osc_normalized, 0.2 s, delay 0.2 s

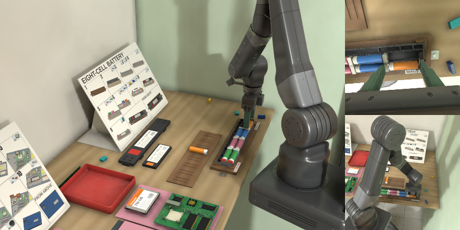R 361 -206 51, 0 0 -100, 28 -96 0, 72. Base. Camera -291 1043 842, 56 -67 -49, -77 -64 -1

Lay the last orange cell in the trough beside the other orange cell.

[0.053, 0.238, 0.056, -0.001, -0.001, 0.354, -0.42, 0.000, 0.000, 0.000]
